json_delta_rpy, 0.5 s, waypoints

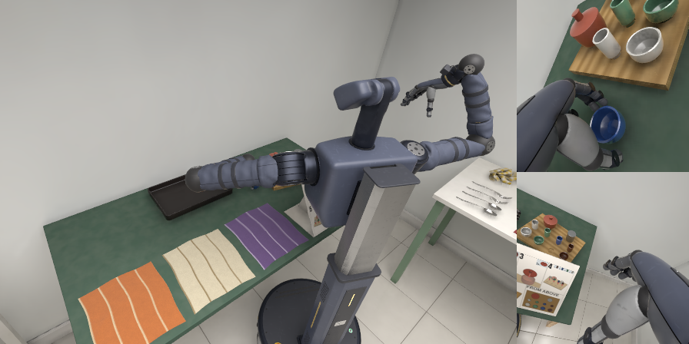R 260 -361 1322, -6 13 -99, 97 25 -3, 96, tips 15 -12 123, 21 106 124, 4 106 125, -13 107 122, -28 104 102. L 486 215 832, 1 0 -100, -86 50 -1, 66, tips 15 -6 124, 24 -87 125, 6 -87 125, -10 -40 66, -22 -39 60. Base. Camera -630 534 1760, 77 -23 -59, -24 -97 7

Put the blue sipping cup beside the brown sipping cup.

{"right": {"thumb": {"thumb_x": 0.0, "thumb_y": 0.1, "thumb_z": 0.0}, "index": {"index_x": 0.0, "index_y": -0.1, "index_z": 0.0}}, "left": {"position": {"x": 0.1, "y": 0.0, "z": 0.0}, "grip": 0.51, "thumb": {"thumb_x": 0.1, "thumb_y": -8.8, "thumb_z": 0.0}, "index": {"index_x": 0.0, "index_y": 9.3, "index_z": 0.0}, "middle": {"middle_x": 0.0, "middle_y": 9.3, "middle_z": 0.0}, "ring": {"ring_x": 0.0, "ring_y": -0.1, "ring_z": -0.4}, "little": {"little_x": 0.3, "little_y": -0.1, "little_z": -0.8}}, "base": {"forward": 0.2, "left": 0.1, "turn_left": 0.0}}
